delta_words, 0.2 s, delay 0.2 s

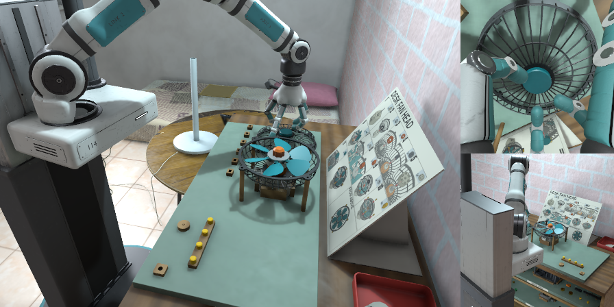R 191 481 968, 0 100 0, 97 0 -24, 46, tips 0 -32 135, 109 -36 132, 18 25 132, -18 25 132, -112 -36 130. Base. Camera 567, 0 52 85, 100 0 0

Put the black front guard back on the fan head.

R down 24 tipaway 0 open 2t500501498i503499497m501501500r499501500l499500500 B500500500
